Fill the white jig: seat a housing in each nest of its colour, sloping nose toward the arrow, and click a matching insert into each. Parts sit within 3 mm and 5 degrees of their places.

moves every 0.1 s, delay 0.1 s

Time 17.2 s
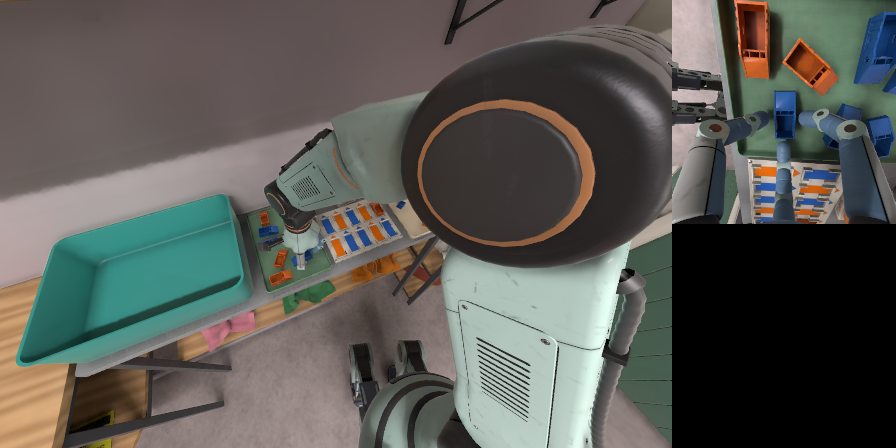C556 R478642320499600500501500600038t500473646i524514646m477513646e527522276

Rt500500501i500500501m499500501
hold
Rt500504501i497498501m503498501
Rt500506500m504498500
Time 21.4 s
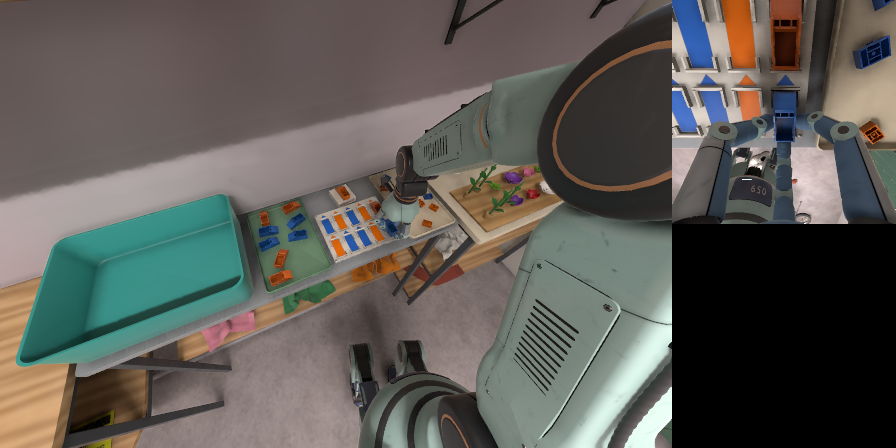C556 R541641341499600502599501490026t500480647i519511646m482510646e549518279

hold
R500501501
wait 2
R500500500t500502499i497498499m503499499
Rt500501500i499500500m501500500
R500499500t500498500i502501500m498501500
R500497500t500497500i503501500m497502500
R500493500m498501500
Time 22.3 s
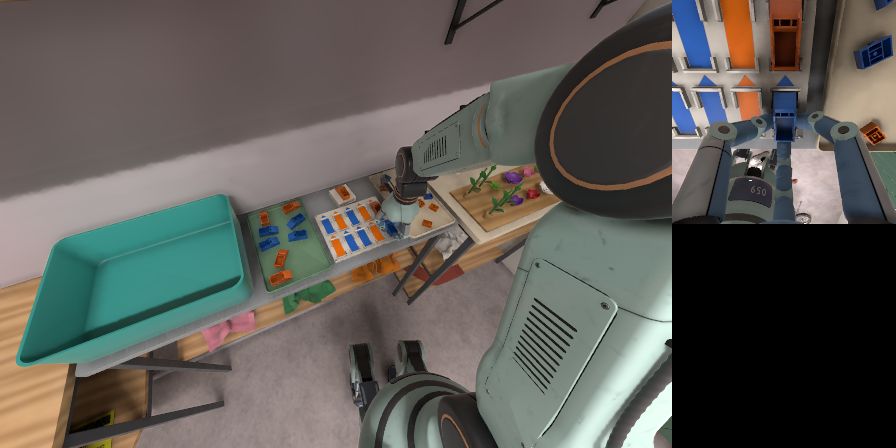C556 R541641341499600502599501490028t500479647i520512647m481511646e549518279

R500488500t500498500
R497485500500498500500i499500500
R492486500500495500500t500495500i503502500m496502500
R479490499500488500500m496503500
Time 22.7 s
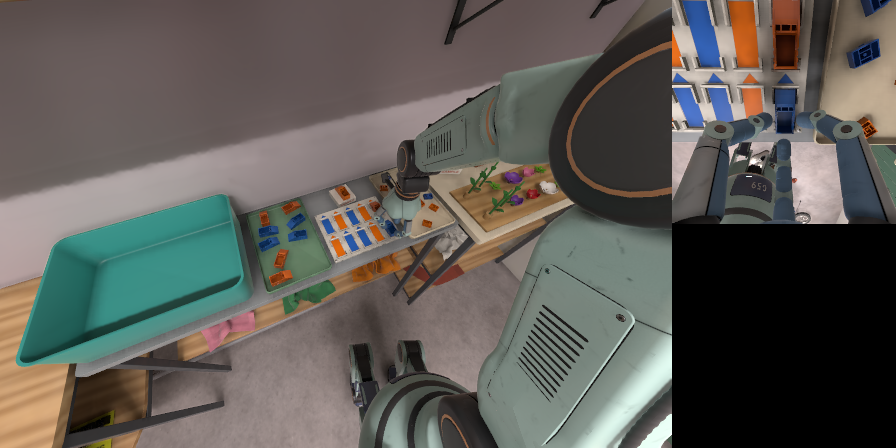C556 R540636342499600502600501492032t500476647i521512646m479512646e549516275

R465494499500480500500
R455497498499474500500
R448499498499470500500
R445500498500468500500
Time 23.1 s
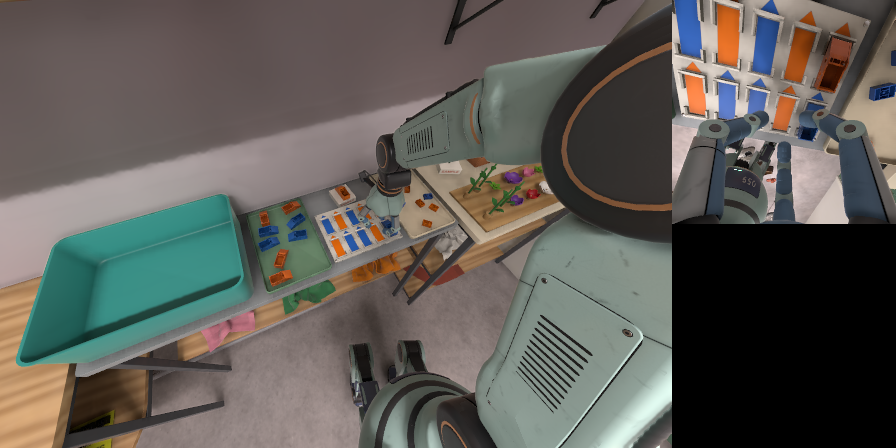C556 R527634341499600502598500518041t500472647i524514647m476514646e546517275

R443500498500468500500
R445500498499468500500
R445501498499468500500
R446502498499469500500
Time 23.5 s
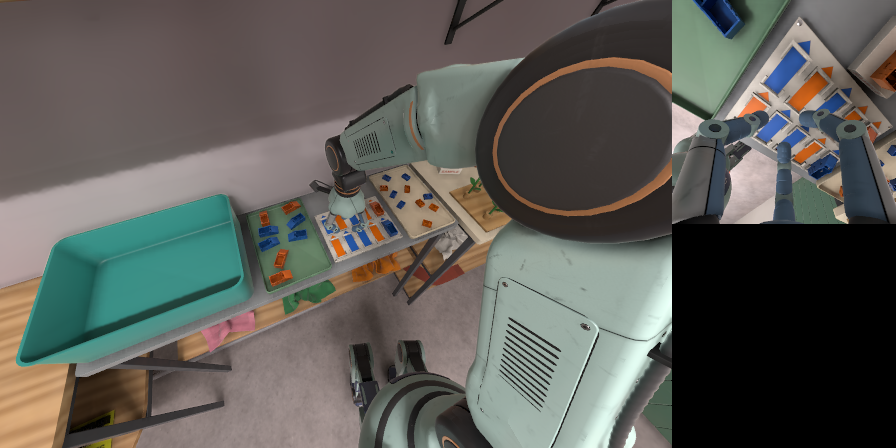C556 R503633339500600501578500562041t500472647i525514647m476515646e538520278

R448502497500470501500
R453503498500473501500
R464503499500479501500
R477504499500486501500
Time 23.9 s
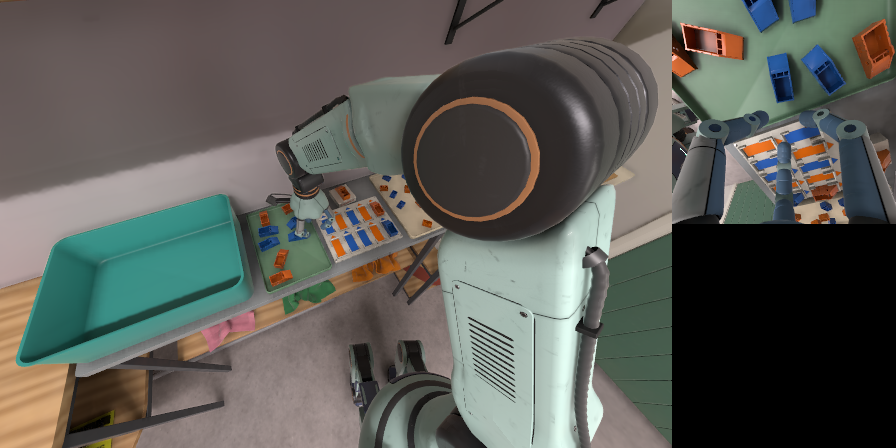C556 R481634338500600500544500590041t500472647i525514647m476515646e527525282

R486504499500492501500
R494502500500497500500
R499501500
hold
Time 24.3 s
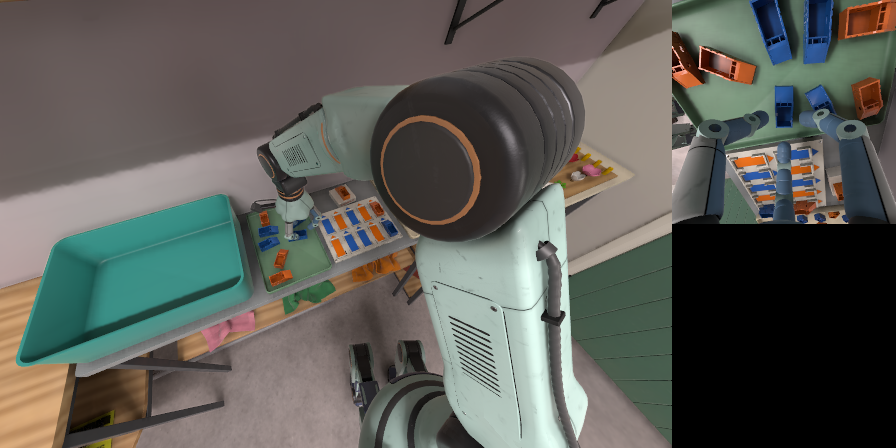C556 R473636337500600500530500595041t500472647i525514647m476515646e523527283

hold
hold
R500505500500500501500t500501500i499500500m500499500
R501510500
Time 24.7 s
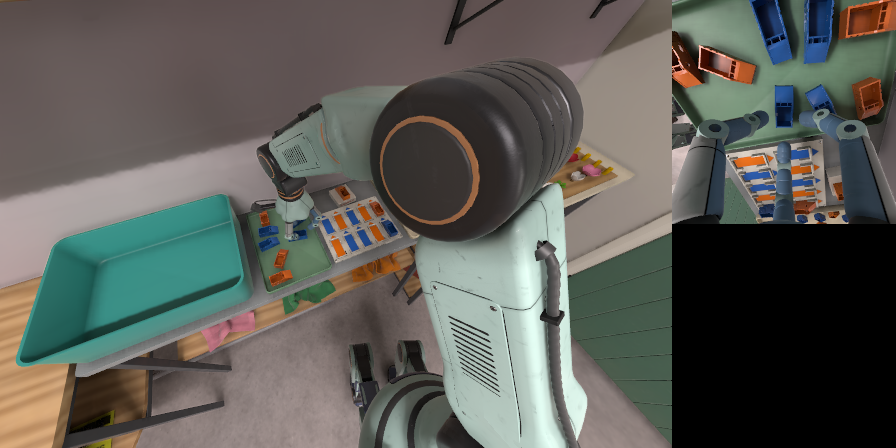C556 R473636337499600500530500595041t500472647i525514647m476515646e523527283

R501514500
R500514499t500503500i498498500m503499500
R500510500t500504499i496497499m504498499
R500506500t500502500i498499500m502499500
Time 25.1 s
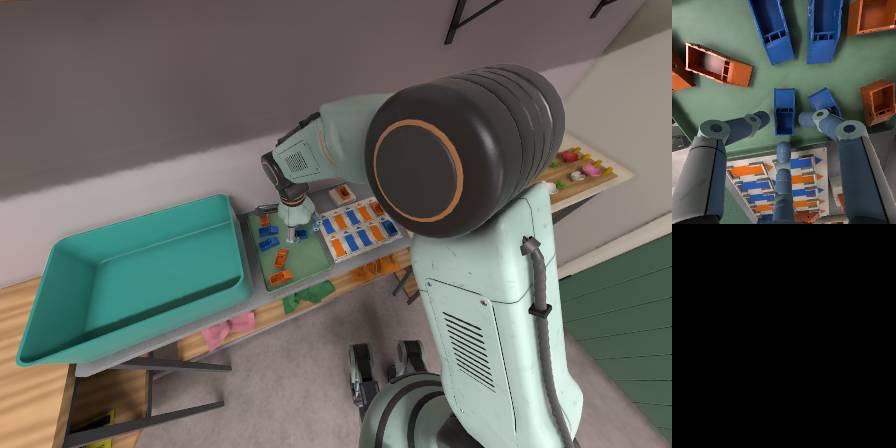C556 R474642337499600500530500595037t500474647i523513647m477513646e522529285

R500503500t500503499i496498499m503498499
Rt500499501i501500501m500500501
hold
hold
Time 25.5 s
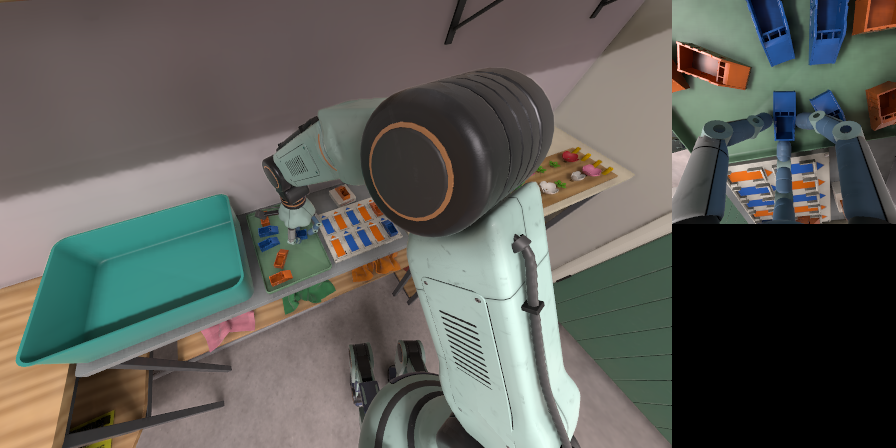C556 R474643337499600500530500595034t500475647i522512647m478513647e522530285

Rt500506500i495498500m504498500
hold
Rt500506500i495497500m505497500
Rt500501499i499499499m502499500
Rt500505498i495496497m504497498
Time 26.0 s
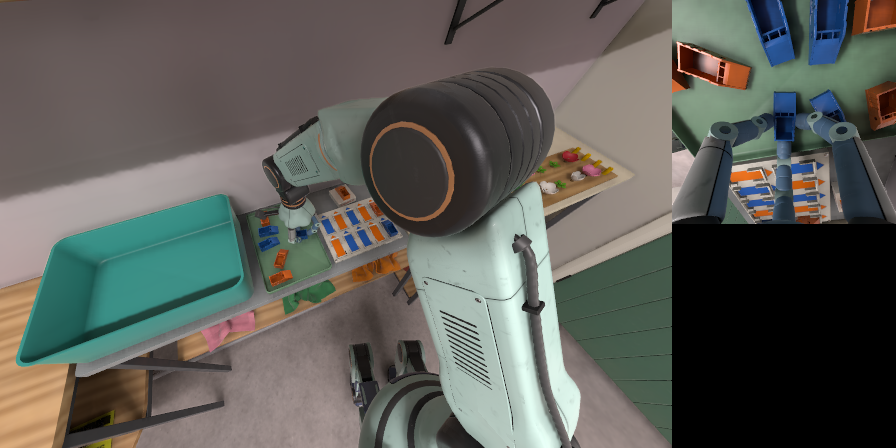C556 R474643337499600500530500595027t500479648i519511648m481511647e522529285

Rt500506497i493495496m506497497
hold
Rm505497498
Ri494496498
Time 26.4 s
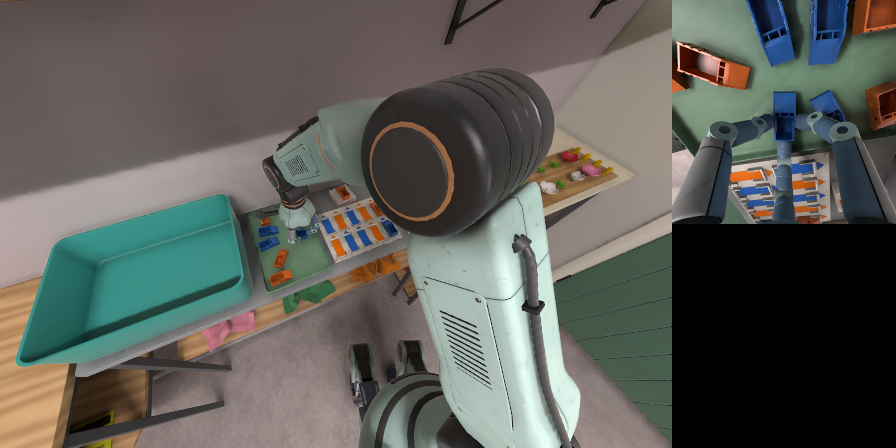C556 R474643337499600500530500595025t500480647i518511647m482511646e522529285

hold
hold
R500494500500501500500
R503489500500503500500
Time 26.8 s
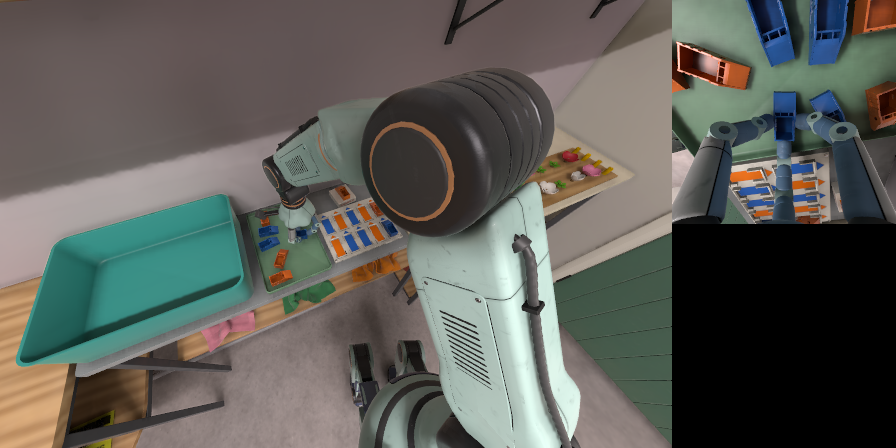C556 R474642337499600500530500595026t500480647i518511647m482511646e522529285

R511487498500509500500
R521487497499517500500
R535489496499528500500
R546494495500537500500
